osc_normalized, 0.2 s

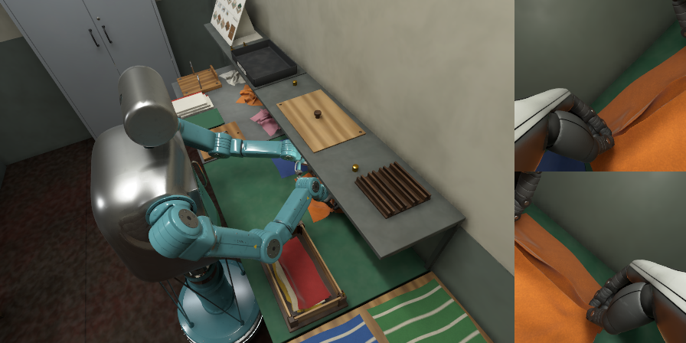R 593 -72 41, 5 -1 -100, 99 -9 5, 0, tips 18 44 123, 21 58 126, 4 54 124. L 613 108 42, 5 0 -100, -100 2 -5, 0, tips 20 -45 122, 21 -59 127, 5 -55 126. Base. Camera 166 -682 1064, 16 66 -73, 93 -35 -12

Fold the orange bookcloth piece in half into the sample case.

[-0.001, 0.000, 0.020, -0.004, -0.054, 0.014, 1.00, 0.000, 0.000, 0.000, 0.000, 0.000, 0.000, 0.000, 0.000, 0.000, -0.013, 0.002, 0.022, 0.001, -0.039, 0.000, 1.00, 0.000, 0.000, 0.000, 0.000, 0.000, 0.000, 0.000, 0.000, 0.000, 0.000, 0.000, 0.000]
